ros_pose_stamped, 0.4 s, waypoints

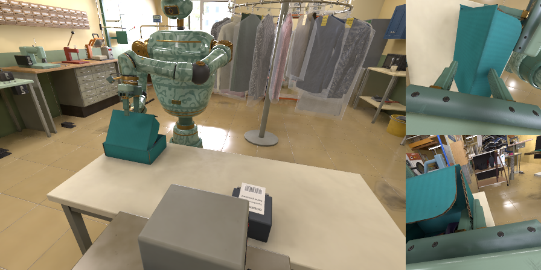R 474 -182 949, 100 0 -6, 0 -100 -1, 3. L 469 -80 1026, 16 -1 -99, -99 -1 -16, 60. Base. Camera 1166 432 1328, -86 -22 -45, -26 96 2
right_pose: {position: {x: 0.4740, y: -0.1825, z: 0.9493}, orientation: {x: -0.728, y: 0.004, z: -0.686, w: 0.004}}
right_gripper: {position: 0.0028}
left_pose: {position: {x: 0.4685, y: -0.0803, z: 1.0263}, orientation: {x: -0.709, y: 0.701, z: -0.059, w: 0.052}}
left_gripper: {position: 0.0603}
base: {forward: 0.0000, left: 0.0000, turn_left: 0.000}

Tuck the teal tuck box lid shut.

right_pose: {position: {x: 0.4744, y: -0.1827, z: 0.9503}, orientation: {x: -0.729, y: 0.006, z: -0.684, w: 0.005}}
right_gripper: {position: 0.0044}
left_pose: {position: {x: 0.4731, y: -0.0796, z: 1.0159}, orientation: {x: -0.709, y: 0.700, z: -0.062, w: 0.059}}
left_gripper: {position: 0.0606}
